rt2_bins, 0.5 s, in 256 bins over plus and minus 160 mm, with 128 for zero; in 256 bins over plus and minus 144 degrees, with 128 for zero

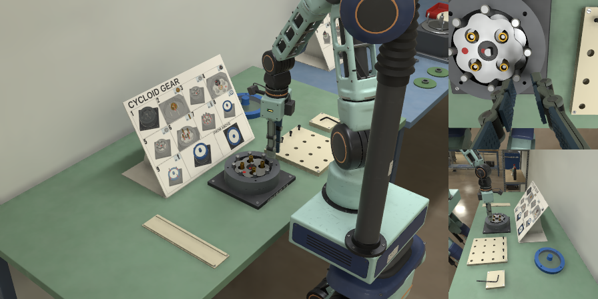R 361 -131 96, 0 0 -100, 28 -96 0, 25. Base. Camera -492 1090 1064, 54 -64 -55, -76 -65 0

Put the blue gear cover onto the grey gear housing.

0 128 128 128 128 128 128 209 128 91 128
